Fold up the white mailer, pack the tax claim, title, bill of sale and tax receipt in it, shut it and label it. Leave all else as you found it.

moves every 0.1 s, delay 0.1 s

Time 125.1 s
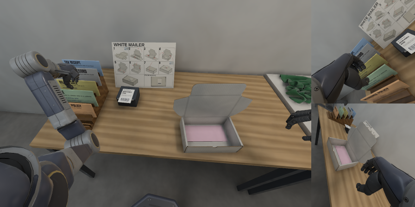C550 R627611312489599513437483576042t515519624i521576625m504576625r487576622l472578609e621590222 L397606374481597514494513401027t515474624i521432625m504432625r488431621l472429609e433618301 E511549

L481540503t500501500i500500501m500499500
L495534498i500501500m500499500
L500518498m500499500
L501507499
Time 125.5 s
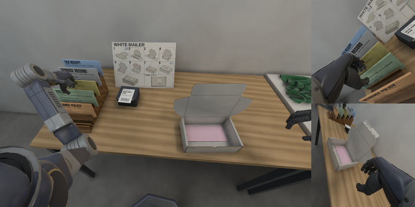C550 R627611312489599513437483576042t515519624i521576625m504576625r487576622l472578609e621590222 L389619376481597515493514401028t515474624i521432626m504431625r488431621l472429609e431620297 E512549

Li500499500
hold
hold
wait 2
L501500498
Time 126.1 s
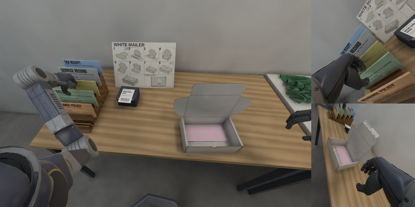C550 R627611312489599513437483576042t515519624i521576625m504576625r487576622l472578609e621590222 L389620376480597515493514401028t515475624i521431625m504431625r488431621l472429609e431621296 E511549

hold
hold
hold
L499505503t500496500i500505500m500505500r500505500l500505500
L499510506500501500500
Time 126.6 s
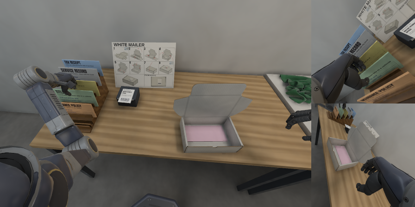C550 R627611312489599513437483576042t515519624i521576625m504576625r487576622l472578609e621590222 L390620376480597515493514401028t515475624i521431625m504431625r488431621l472429609e431622296 E511549

L499511504t500496500i500505500m500505500r500505500l500505500
L499509500t500496500i500505500m500505500r500505500l500506500
L499506498i500505500m500505500r500505500l500506500
L499503499t500496500i500505500m500505500r500505500l500506500
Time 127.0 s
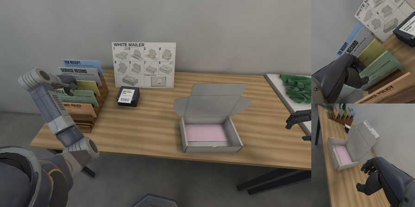C550 R627611312489599513437483576042t515519624i521576625m504576625r487576622l472578609e621590222 L389625378480597515492514401017t515470624i521437625m504437625r488437622l472435610e432622295 E511549

Lt500496500i500505500m500505500r500505500l500506500
L500501499t500496500i500505500m500505500r500505500l500506500
Lt500496500i500506500m500506500r500505500l500506500
Lt500496500i500506500m500506500r500505500
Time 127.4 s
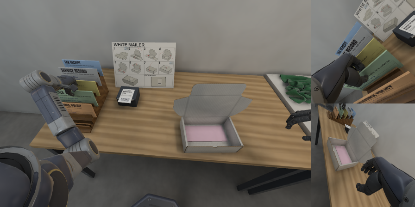C550 R627611312489599513437483576042t515519624i521576625m504576625r487576622l472578609e621590222 L389626378480597515492514401006t515465624i521444626m504444626r488444622l472443610e432623295 E511549

Lt500496499i500503499m500501499r500505500l501504500
Lt501485494i499507496m500502497r500503499
Lt503474489i499511494m500505496r501504498
Lt503472487i499512493m500506497r501505498l500502499
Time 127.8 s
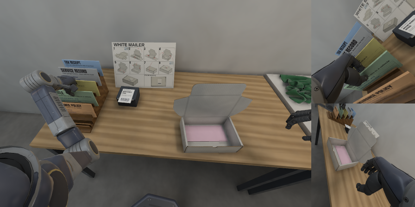C550 R627611312489599513437483576042t515519624i521576625m504576625r487576622l472578609e621590222 L389626378480597515492514401001t515464624i521449626m504447624r487447622l472448610e432623295 E511549

Lt503473488i499513494m501507497r501504498l500503499
hold
L499495500r500505498l501502499
L499476502r500504498
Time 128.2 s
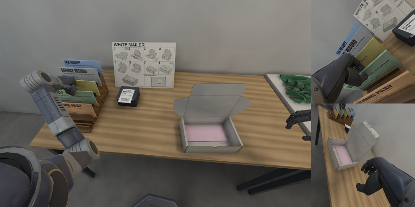C550 R627611312489599513437483576042t515519624i521576625m504576625r487576622l472578609e621590222 L389626378480597515492514401000t515463624i520449625m504448624r488447622l472449610e432623295 E511549

L501455504
L507441505
L517440504i500515493
L536453500500499500500
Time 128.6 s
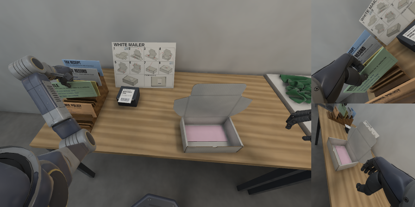C550 R627611312489599513437483576042t515519624i521576625m504576625r487576622l472578609e621590222 L391609380480597515492514401000t516462624i520447625m505448624r487449621l473451609e429615302 E511549

L555472496
L564488491499498500500
L565497485499498500500
L562504478499498500500
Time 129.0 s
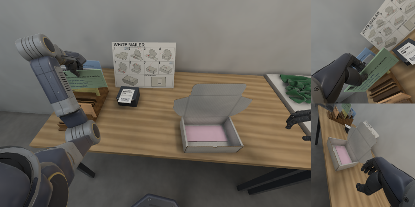C550 R627611312489599513437483576042t515519624i521576625m504576625r487576622l472578609e621590222 L412595378480597514494513401000t517462624i522447625m505448624r487449621l473451609e435612307 E511549

L559509471
L556512466499499499500
L554514463499498499500
L554515462499498500500
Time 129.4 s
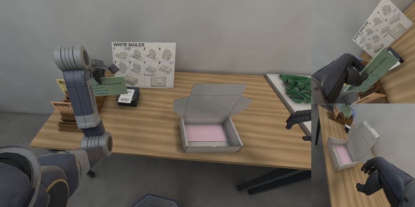C550 R627611312489599513437483576042t515519624i521576625m504576625r487576622l472578609e621590222 L439599367480597513496513401000t517462624i523447625m505448624r487449621l473451609e446620301 E511549

L554515462
L553515463499499500500
L553515463498498500500t500475489e523510478
L554514466e533508475
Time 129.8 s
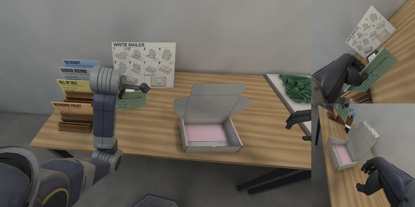C550 R627611312489599513437483576042t515519624i521576625m504576625r487576622l472578609e621590222 L466606348479597512499512401000t517462624i523447625m505448624r487449621l473451609e457628288 E511549

L555514469499499499500e535507471
L558515474504499500500e522507471
L561515478511499500500e509507475
L562515482515500500500
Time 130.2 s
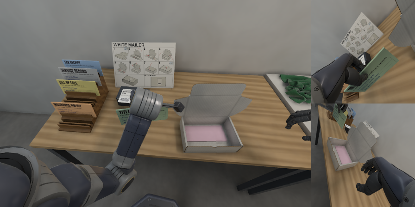C550 R627611312489599513437483576042t515519624i521576625m504576625r487576622l472578609e620590223 L491613336478596516501516401000t517462624i522447625m505448624r487449621l473451609e467632276 E511549

L564515487516500500500
L565514490517500499500
L566512490517501499500
L566509489516501499500
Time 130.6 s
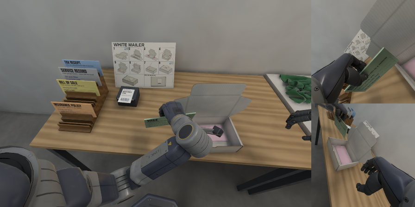C550 R627611312489599513437483576042t515519624i521576625m504576625r487576622l472578609e621590223 L517618332478591536502537407000t517462624i522447625m505448624r487449621l473451609e470632273 E512549

L566507489516500499500
L566505489516500500500
L564506490515501500500
L551516498512501499500
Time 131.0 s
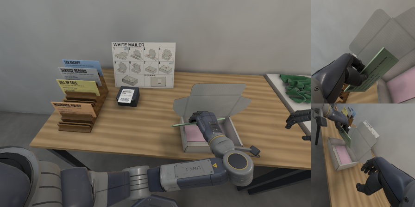C550 R627611312489599513437483576042t515519624i521576625m504576625r487576622l472578609e620590223 L550622328477577560501562421000t517462624i522447625m505448624r487449621l473451609e489622274 E511549

L536526506509500499500
L518522508505500499500
L506512505
hold
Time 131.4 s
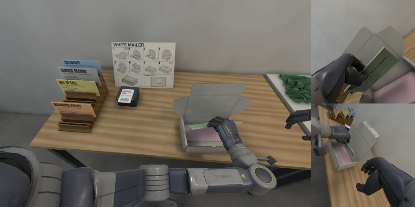C550 R626611312489599513437483576042t515519624i521576625m504576625r487576622l472578609e620590223 L564629330478569569501571429000t517462624i523447625m505448624r487449621l473451609e496617273 E511549

L498501500500500500500
hold
Lt499475489i497516493m500506498
hold
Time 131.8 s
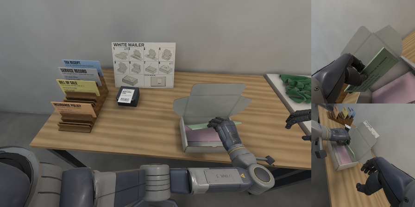C550 R627611312489599513437483576042t515519624i521576625m504576625r487576622l472578609e620590223 L564631331478569569501571429000t517462624i522447625m505448624r487449621l473451609e496617273 E511549

hold
hold
L497499500
hold
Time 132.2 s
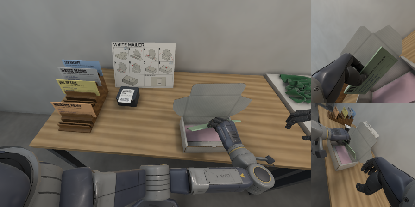C550 R627611312489599513437483576042t515519624i521576625m504576625r487576622l472578609e620590223 L564631331478569569501571429000t515461623i519447626m504448625r487449621l473451609e496617273 E511549

hold
hold
L500513510498508506500
L500527520496515511500
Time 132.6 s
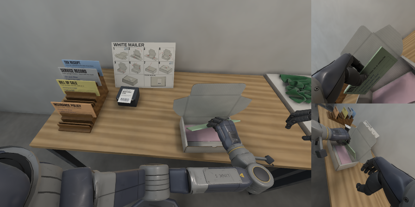C550 R627611312489599513437483576042t515519624i521576625m504576625r487576622l472578609e620590223 L564631331479569569499570429000t515461623i519446626m504448625r487449621l473451609e496617273 E512549

L499529519497511509500
L499523512499505504500t499481492i501513494m500505497
L499516506t500494498i501505498m500502499r500501500
L499509502t500501500i499499500m500499500r500499500l500499500
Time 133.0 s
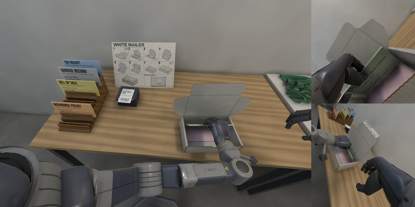C550 R627611312489599513437483576042t515519624i521576625m504576625r487576622l472578609e621590222 L564643338480570569481566428000t516462624i520446626m504448625r487449621l473451609e491620276 E512549

L499503500t500502500i499498500m500498500r500498500l500498500
L499500499499500500500t500502500i499497500m500496500r500496500l500496500
L499502495496500500500t500503500i499496500m500496500r500495500l500495500
L500505491494500499500t499512500i500487500m500487500r500490500l499486501
